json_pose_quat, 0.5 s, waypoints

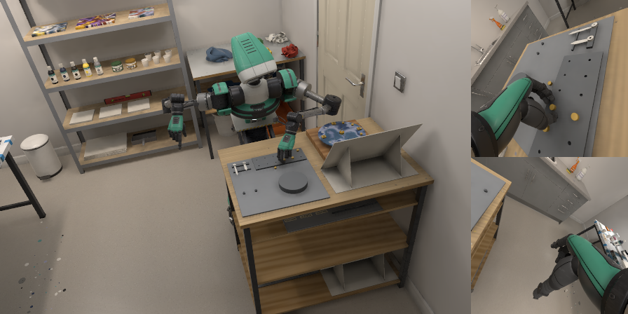R 400 -475 177, -1 0 -100, 94 -35 0, 70, tips 15 -12 123, 16 102 125, 6 44 74, -10 40 66, -22 39 60. L 543 27 31, -1 0 -100, -70 71 1, 24, tips 14 -28 124, 23 -66 125, 6 -67 125, -9 -40 64, -21 -39 58. Base. Camera 2097 -416 1246, -80 10 -59, 21 97 -12
{"right": {"position": [0.400, -0.475, 0.177], "rotation": [0.000, -0.820, -0.572, 0.003], "gripper": 0.070, "thumb": [0.015, -0.012, 0.123], "index": [0.016, 0.102, 0.125], "middle": [0.006, 0.044, 0.074], "ring": [-0.010, 0.040, 0.066], "little": [-0.022, 0.039, 0.060]}, "left": {"position": [0.543, 0.027, 0.031], "rotation": [0.002, 0.381, -0.925, -0.003], "gripper": 0.024, "thumb": [0.014, -0.028, 0.124], "index": [0.023, -0.066, 0.125], "middle": [0.006, -0.067, 0.125], "ring": [-0.009, -0.040, 0.064], "little": [-0.021, -0.039, 0.058]}, "base": [0.000, 0.000, 0.000]}

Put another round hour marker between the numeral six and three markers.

{"right": {"thumb": [0.016, -0.012, 0.123], "index": [0.015, 0.105, 0.124], "little": [-0.021, 0.039, 0.060]}, "left": {"position": [0.542, 0.027, 0.038], "gripper": 0.025, "thumb": [0.015, -0.027, 0.124], "ring": [-0.010, -0.041, 0.066], "little": [-0.021, -0.039, 0.059]}}
